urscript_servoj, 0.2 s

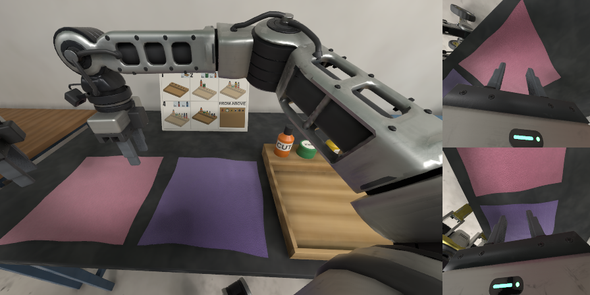R joints 109 5 -97 76 -70 90 1, 449 37 159, 0 0 -100, 93 -36 0, 41. L joints 100 47 -89 83 96 -99 -38, 503 275 142, 0 0 -100, 96 27 0, 44. Torso joints 313. Base. Head -24 39. Camera 118 -35 397, 71 -32 -63, -41 -91 0
servoj([1.9015, 0.0792, -1.6873, 1.3179, -1.2265, 1.5742, 0.0151]) # right
rq_move(159) # right
servoj([1.7472, 0.8272, -1.5598, 1.4549, 1.6765, -1.7262, -0.6598]) # left
rq_move(153) # left
set_torso([0.313])
set_base([0.000, 0.000, 0.0000])
set_head([-0.4249, 0.6819])

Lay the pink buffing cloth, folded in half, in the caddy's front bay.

servoj([1.8691, 0.0185, -1.7021, 1.2288, -1.2453, 1.5522, 0.0019]) # right
servoj([1.7425, 0.7843, -1.5897, 1.3516, 1.6699, -1.6998, -0.8901]) # left
set_torso([0.314])
set_base([0.000, 0.000, -0.0001])
set_head([-0.4228, 0.6811])
